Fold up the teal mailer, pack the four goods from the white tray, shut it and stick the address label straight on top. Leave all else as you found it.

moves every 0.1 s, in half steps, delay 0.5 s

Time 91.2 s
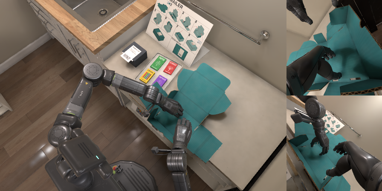C562 R519766339511590543524456586075t515501624i521591625m504592625r487592622l473591609e521778234 L512792374512597522414500550064t515493625i521415626m505413625r488413622l473412609e415721397

R471512473516508493500
R446526448534516489500 Li501508500
R440550444545522484500
R458564464545520484500
R490556496530512489500 Li501508500
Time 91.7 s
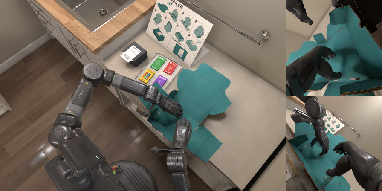C562 R519766339511590543524456586075t515502624i521591625m504592625r487592622l473591608e521778234 L512793374512597522414500550064t515493625i521415625m505413625r488413622l473412609e415721397

R517534521512506495500 Li501508500
R534504537494502502500 Li501508500
R534490539484500507500
R534480539480500507500 Li501507500
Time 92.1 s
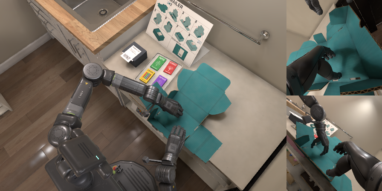C562 R511772332523578559528437572075t515502624i521591625m504592625r487592622l473591608e506787221 L512793374512597522414499550064t515493625i521414625m505413625r488413622l473412609e415721397

R534484539480500507500t500501500
R523490527
R506496508496500502500
R477510475508500498500t499503501 Li501506501
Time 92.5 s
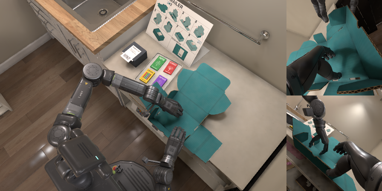C562 R515777336526575561530433568076t515501624i521591625m504592625r487592622l473591608e498791219 L512793374512597522414499550064t515493625i521414625m505413625r488413622l473412609e415721397

R456520452518500493500t499504501
R460520458516500493500
R481508481t500500499
R498500498t500499500 Li501506500
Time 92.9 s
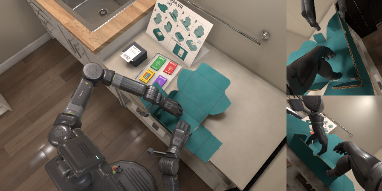C562 R519775341524580554532441574077t516500624i521591625m504592625r487592622l473591608e506788228 L512793374512597522414499550064t515493625i521414625m505413625r488413622l473412609e415721397

hold
Rt500499500
hold
R498494502498500502500t500501500i500497500m500497500r500497500l500497501 Li501505500
